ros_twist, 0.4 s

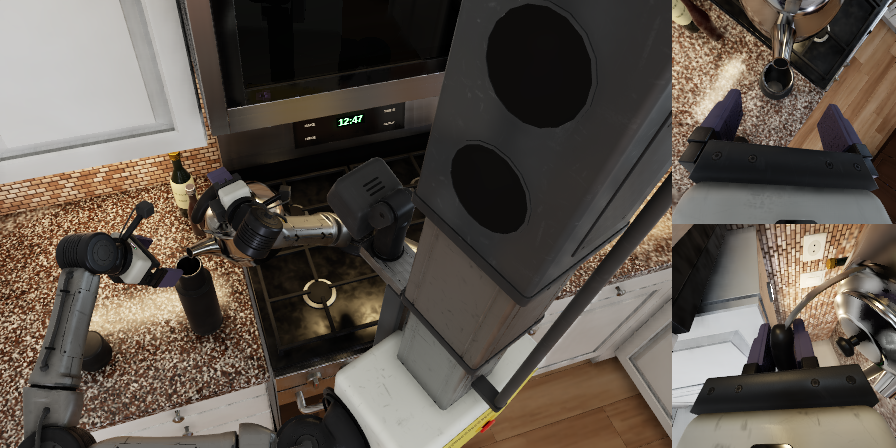R 563 85 434, 99 -7 -13, -13 -5 -99, 24. L 515 264 351, 9 -61 -79, -99 -15 0, 94. Camera -154 360 1271, 47 -38 -80, -59 -80 4

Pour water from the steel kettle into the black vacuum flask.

right_twist: {linear: {x: 0.000, y: -0.002, z: -0.002}, angular: {x: -0.02, y: 0.01, z: 0.00}}
right_gripper: {position: 0.000}
left_twist: {linear: {x: 0.000, y: 0.000, z: 0.000}, angular: {x: 0.00, y: 0.00, z: 0.00}}
left_gripper: {position: 0.094}
